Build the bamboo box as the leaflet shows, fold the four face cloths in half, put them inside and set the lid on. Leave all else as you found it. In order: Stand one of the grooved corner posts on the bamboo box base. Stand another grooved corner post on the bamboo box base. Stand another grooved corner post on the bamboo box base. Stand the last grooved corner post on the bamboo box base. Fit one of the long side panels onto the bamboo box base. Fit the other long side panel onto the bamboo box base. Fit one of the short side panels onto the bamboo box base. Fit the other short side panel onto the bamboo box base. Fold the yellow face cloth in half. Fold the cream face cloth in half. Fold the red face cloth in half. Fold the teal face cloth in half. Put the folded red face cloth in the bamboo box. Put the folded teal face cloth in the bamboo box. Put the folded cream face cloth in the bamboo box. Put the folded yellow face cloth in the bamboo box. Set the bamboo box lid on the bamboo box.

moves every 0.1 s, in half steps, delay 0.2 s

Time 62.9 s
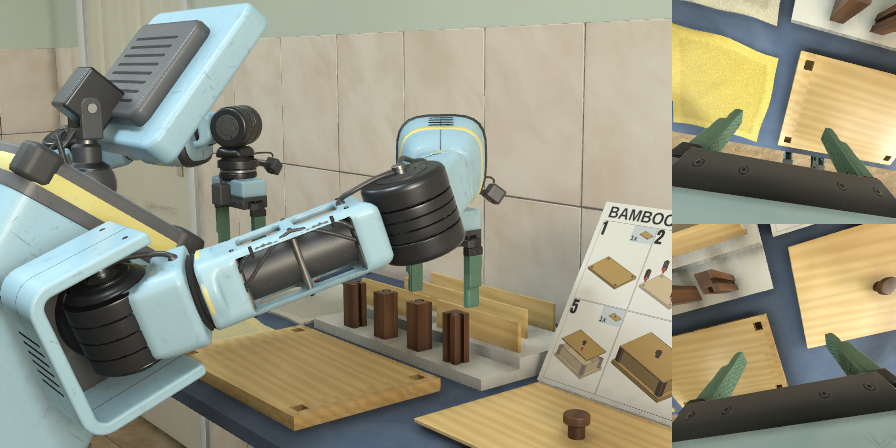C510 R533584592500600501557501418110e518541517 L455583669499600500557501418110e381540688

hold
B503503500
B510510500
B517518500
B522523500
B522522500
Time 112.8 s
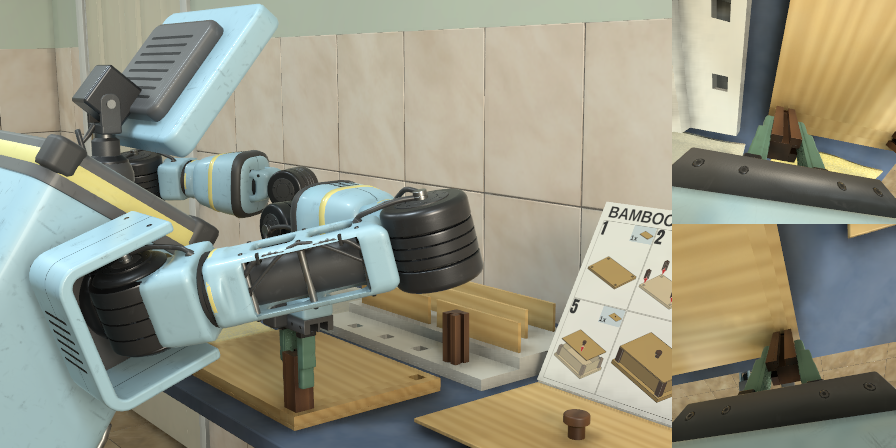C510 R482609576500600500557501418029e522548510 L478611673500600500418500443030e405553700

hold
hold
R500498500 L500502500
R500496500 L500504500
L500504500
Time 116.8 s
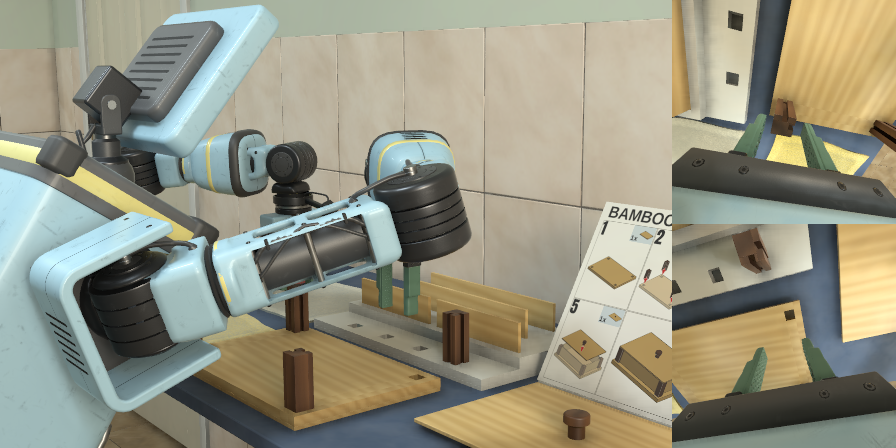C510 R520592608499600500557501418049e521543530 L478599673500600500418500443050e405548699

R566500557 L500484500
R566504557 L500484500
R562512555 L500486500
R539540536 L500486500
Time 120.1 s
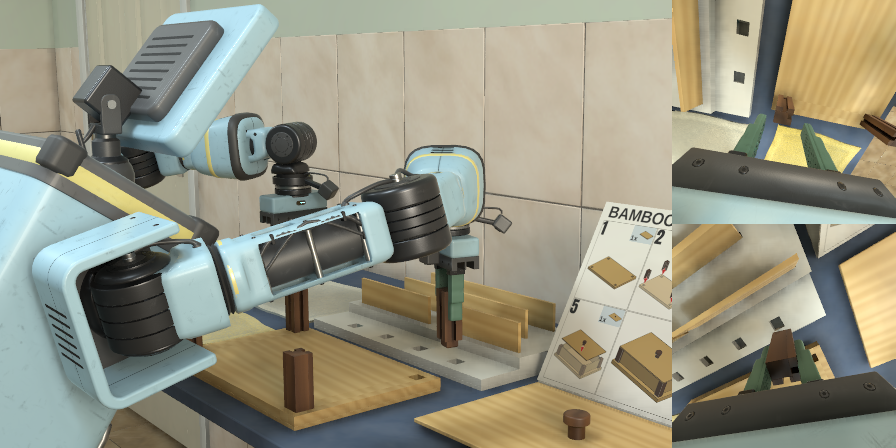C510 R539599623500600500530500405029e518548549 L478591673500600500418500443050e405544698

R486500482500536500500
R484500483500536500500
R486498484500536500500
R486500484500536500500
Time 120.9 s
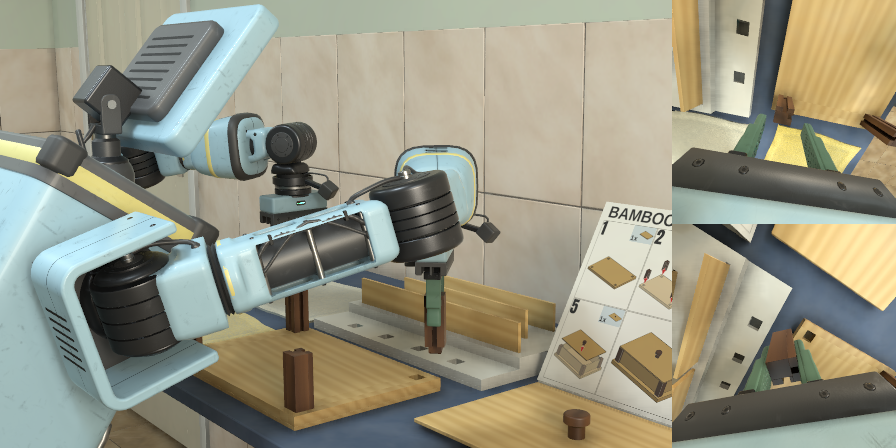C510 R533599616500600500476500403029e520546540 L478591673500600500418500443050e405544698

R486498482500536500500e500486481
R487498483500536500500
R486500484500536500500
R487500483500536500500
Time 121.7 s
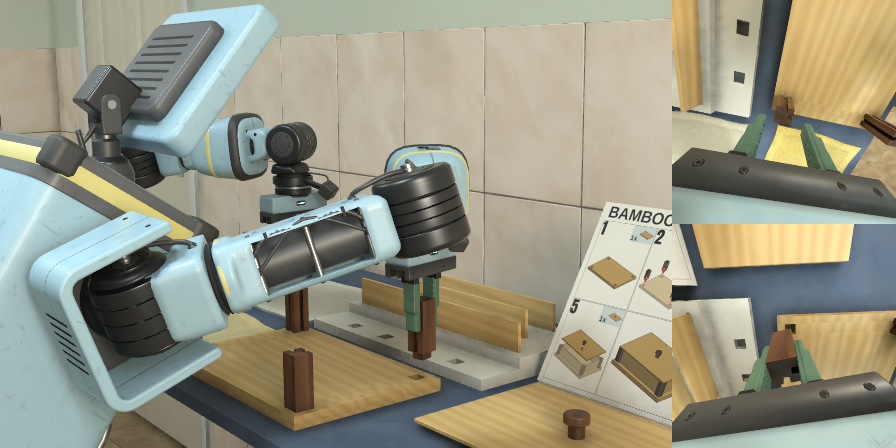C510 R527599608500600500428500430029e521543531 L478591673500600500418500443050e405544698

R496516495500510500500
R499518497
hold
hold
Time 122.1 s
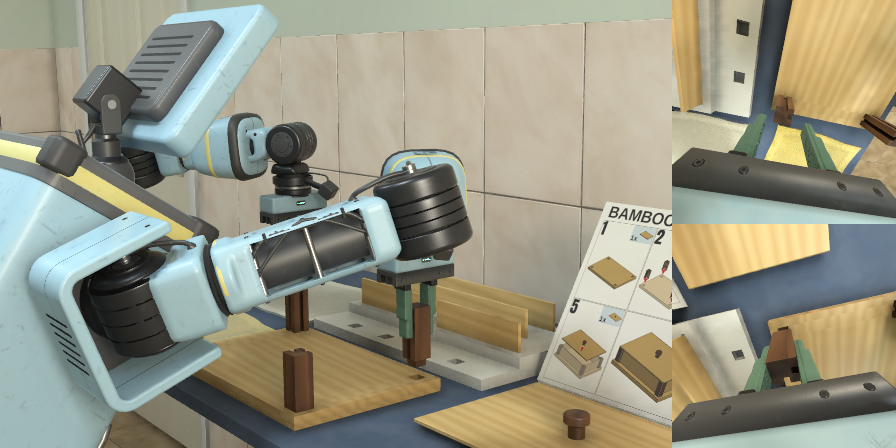C510 R525602606500600500418500443029e521543529 L478591673500600500418500443050e405544698

hold
R500500500
hold
R500502500
R500504500
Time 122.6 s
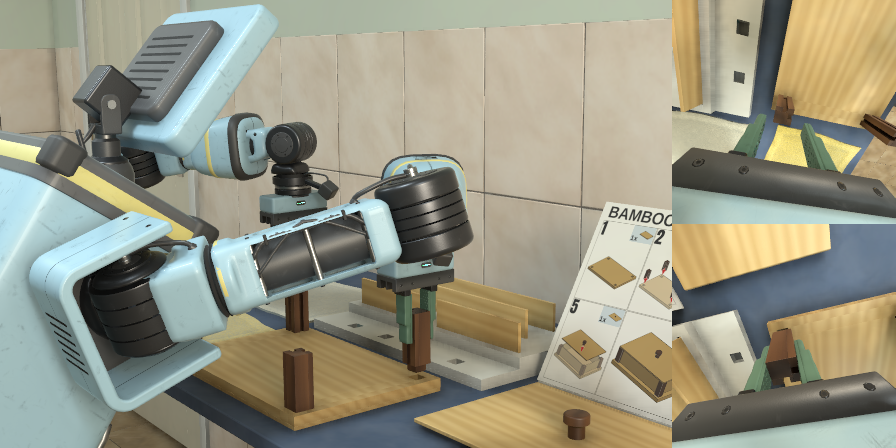C510 R525603606500600500418500443029e522544529 L478591673500600500418500443050e405544698

R501510503
R501514503
R500516500e500500504
R500516500
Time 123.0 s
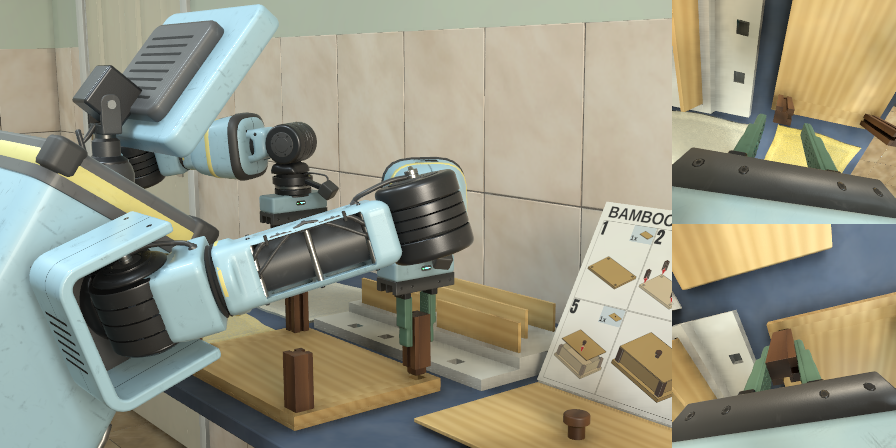C510 R525605606500600500418500443029e522545529 L478591673500600500418500443050e405544698

R500510500
R500506500
hold
hold
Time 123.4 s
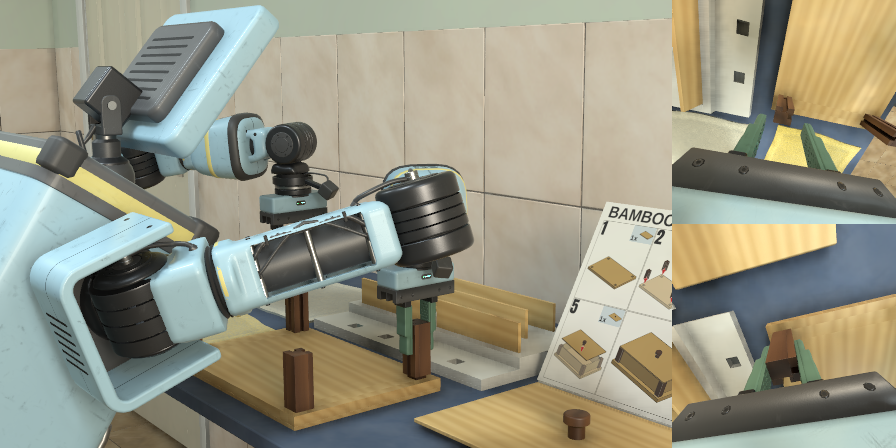C510 R525608606500600500418500443029e522545530 L478591673500600500418500443050e405544698

hold
R500504500
R500508500
R500510500
R500510500
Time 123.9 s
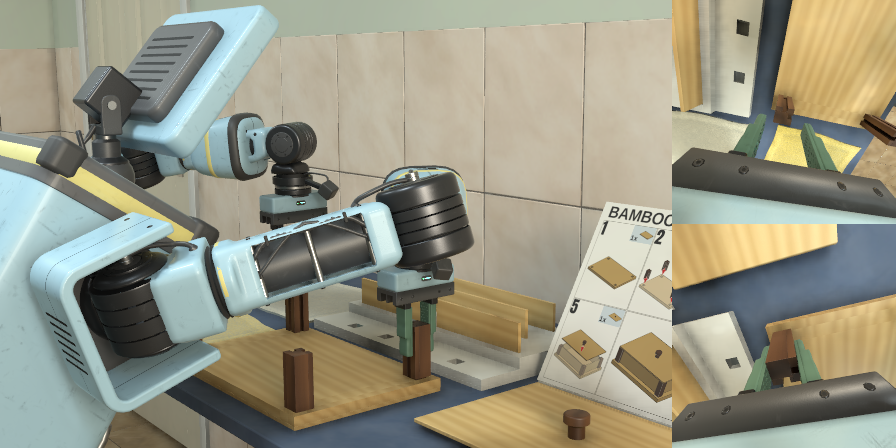C510 R525609606500600500418500443029e522545530 L478591673500600500418500443050e405544698

hold
hold
R500506500
R500504500
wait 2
R500504500500500500520
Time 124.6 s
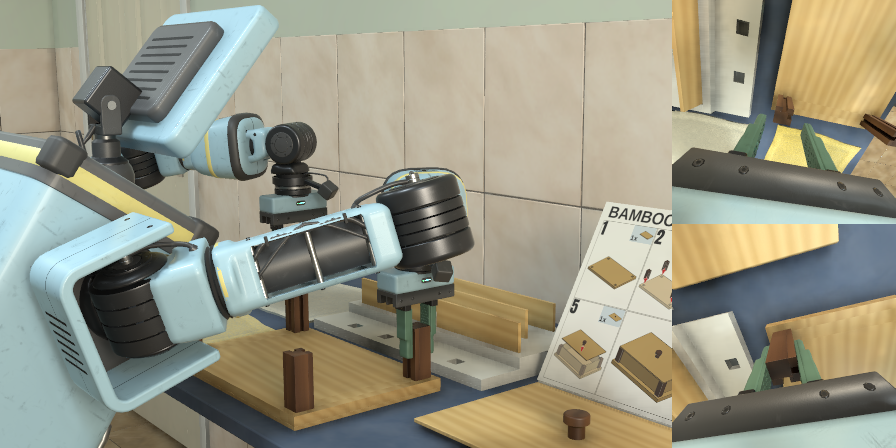C510 R525609606500600500418500443029e522546530 L478591673500600500418500443050e405544698

hold
hold
hold
hold
hold
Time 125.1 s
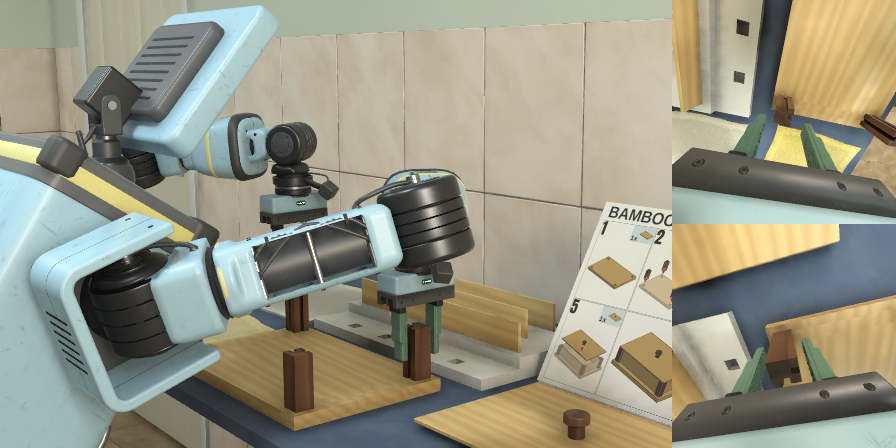C510 R525609606500600500418500443049e522546530 L478591673500600500418500443050e405544698

R500492500 L502500497
R500484500 L506500494500500500497
R500470500 L508500491
R500456500 L513498487
R500440500 L519498481500500500497
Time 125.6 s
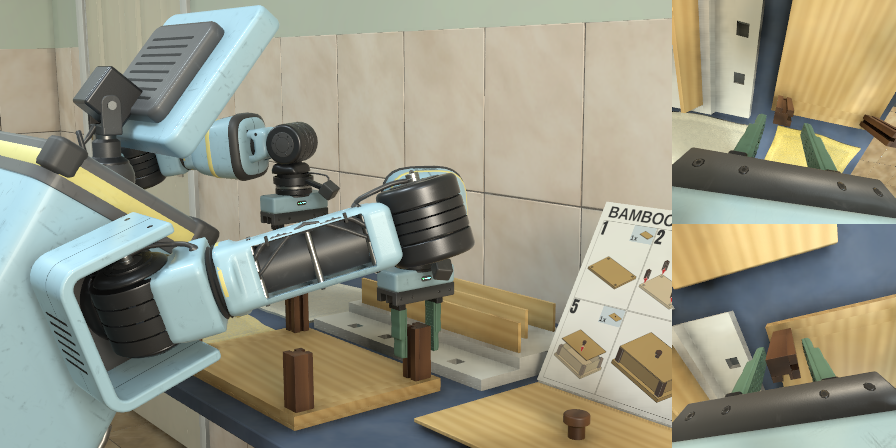C510 R525608606500600500418500443049e522545530 L478591673500600500418500443047e405544698

R497430505500500500494 L523498479500500500494
R487442529 L524496477
R476460551500500500496e483474553 L524496477
R475476552 L521498482
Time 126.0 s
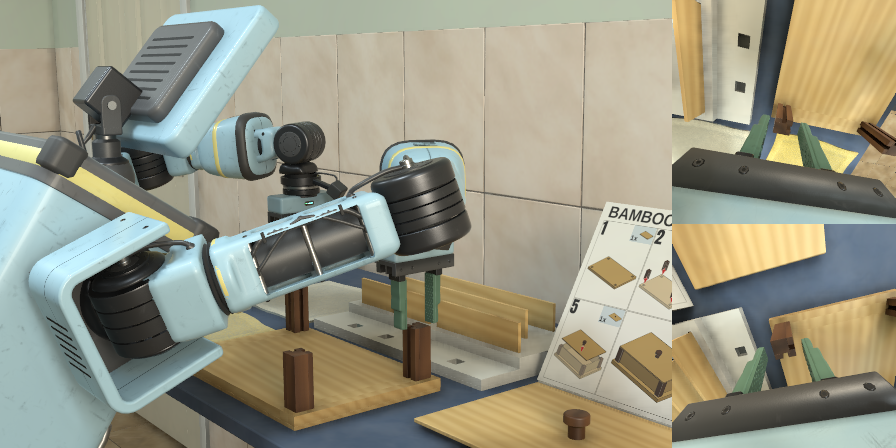C510 R525595606500600501418500443043e520541529 L482591669500600500418500443041e410544695

R478484543 L516498486
R485492528 L512498489
R491496518 L507500493500500500497
hold
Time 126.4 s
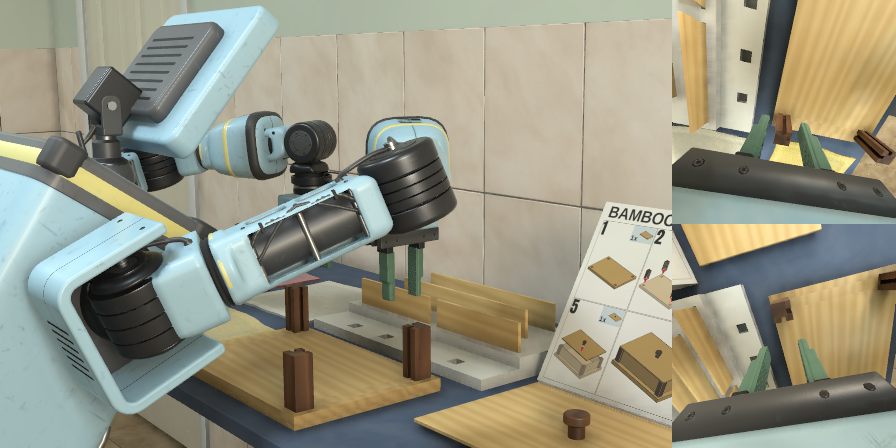C510 R520589617500600500418500443039e517537540 L487590665500600500418500443041e415543692

hold
hold
R500500500
hold
hold
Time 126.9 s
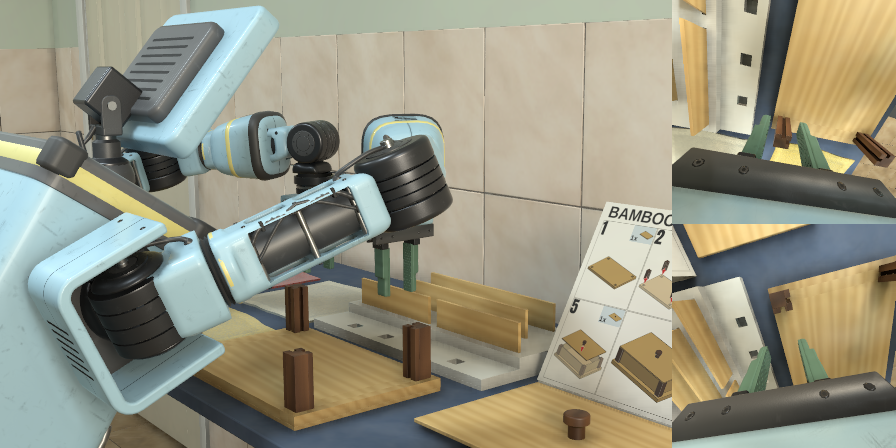C510 R519588619500600501418500443039e517536542 L487590664500600500418500443038e416543691

B504500500
B515500500
B529500500
L507504504 B543500500
B553500500
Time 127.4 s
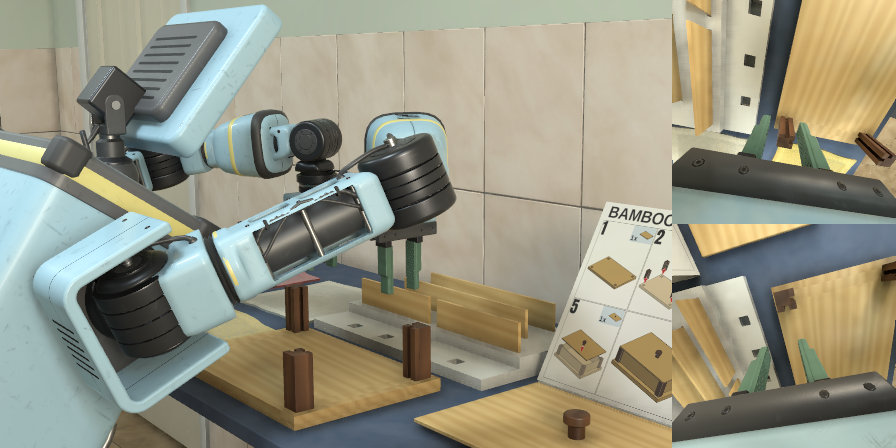C510 R521588621501600501418501443039e519536543 L490589665500600500418500443038e418543693

B557500500
B555500500
B549500500
B538500500
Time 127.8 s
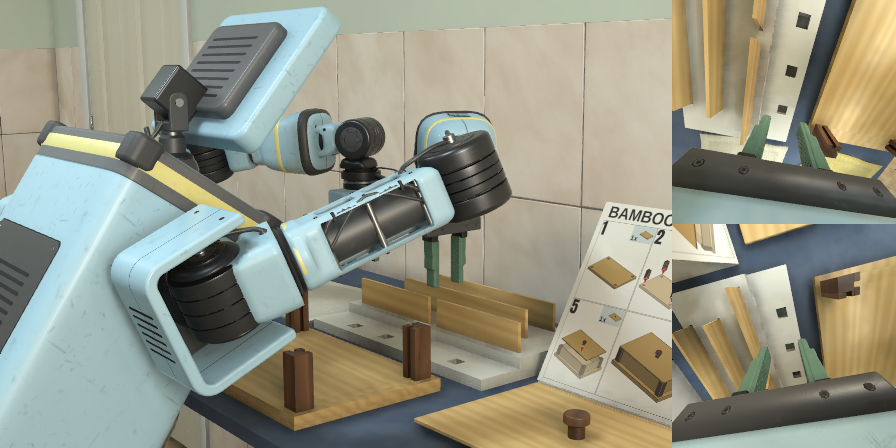C510 R541589635500600501418500443039e536536556 L510590679500600500418500443038e435543705

B523500500
B508500500
hold
hold
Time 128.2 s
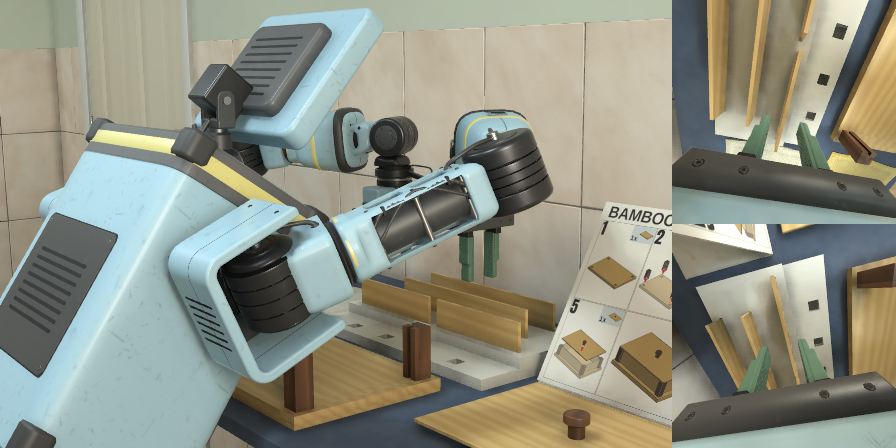C510 R554589643500600500418500443039e551537566 L523590688499600499418499443038e450543715

hold
hold
hold
hold
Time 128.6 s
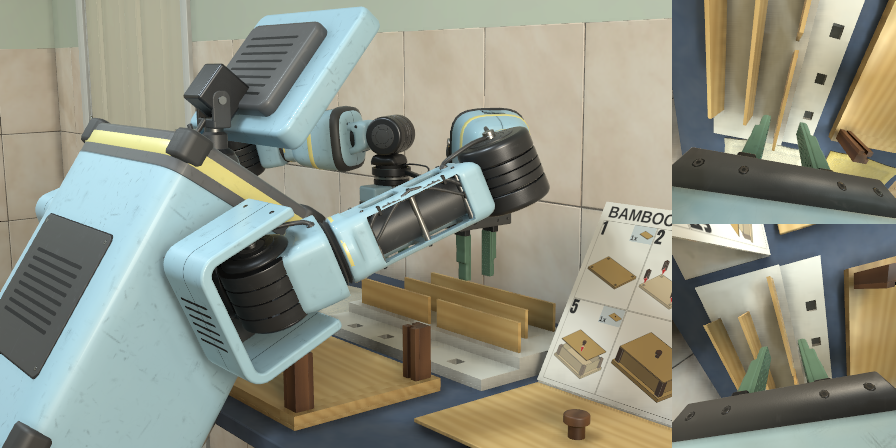C510 R553588643500600501418500443039e550536565 L521590687500600500418500443038e449543715

hold
hold
R505502503 L505502503
R510502506 L509502508
R519504514 L519504514
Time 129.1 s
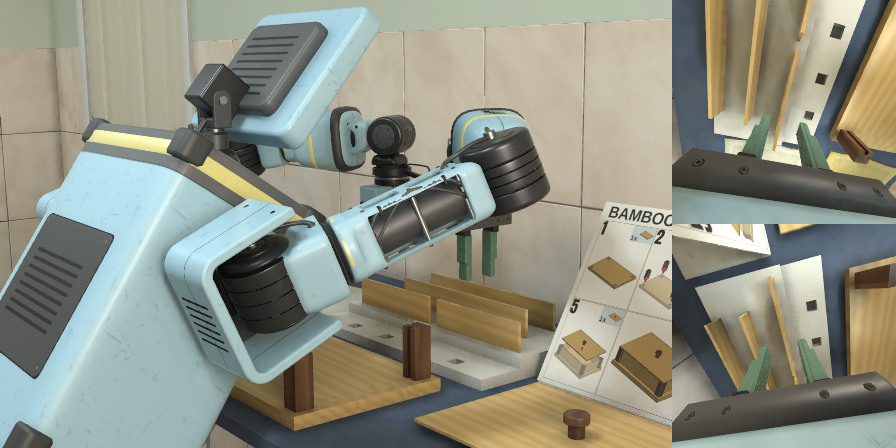C510 R553588643500600501418500443039e551536565 L521590687500600500418500443038e449543715

R530506521500500500497 L530506521
R541508528 L540508530
R550510533 L549510535500500500497
R552512537 L553512540
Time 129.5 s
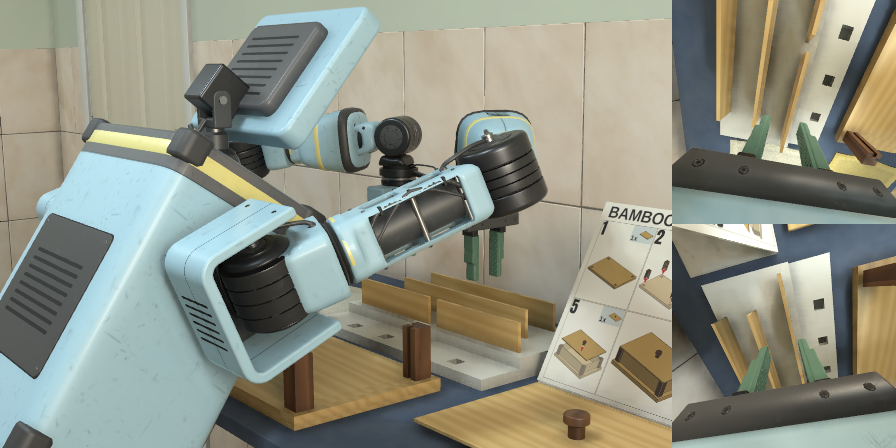C510 R557589645500600500418500443036e550538569 L525591690500600500418500443038e452544713

R552512537 L553514540
R551518536498500499500 L551518539e539508463
R550524533498500499496 L549524535
R547532531 L548530532
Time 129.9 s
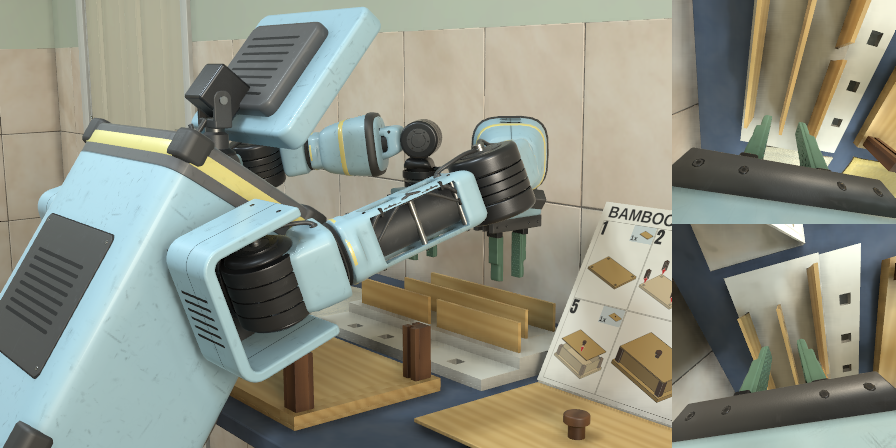C510 R568591653500600500418500443036e548542579 L536593698499600499418499443035e460548707

R541540528501500498495 L543540529501500498497
R528552520 L528552520
R511558509 L511560509
R503552502 L503554502
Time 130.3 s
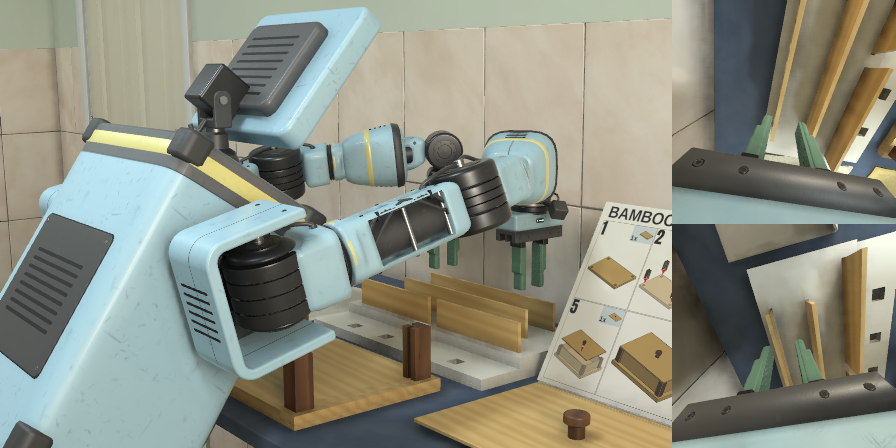C510 R578598660500600500418500443031e542550592 L547600705499600499418499443032e470552698

R500542500 L501542498
R500528500 L500528500
R500518500 L499516502
L500508500
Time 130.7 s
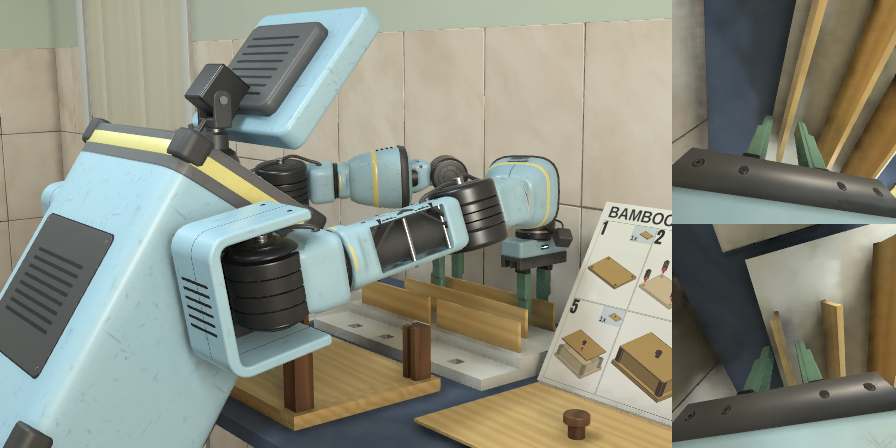C510 R580609661500600500418500443031e543556593 L548612706500600500418500443032e471559698

hold
hold
hold
R500500500500500500491 L498500499500500500490
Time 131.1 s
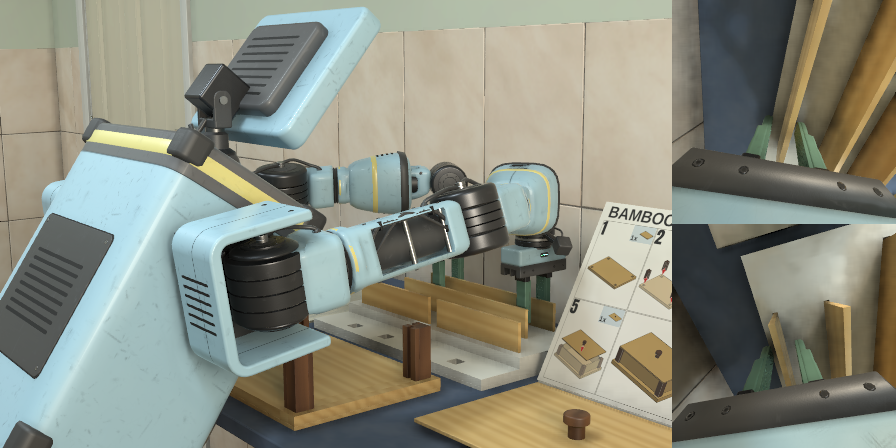C510 R580612661500600500418500443031e543557593 L548614706500600500418500443032e471560698

R500500500500500500482 L497500498500500500482
hold
hold
hold
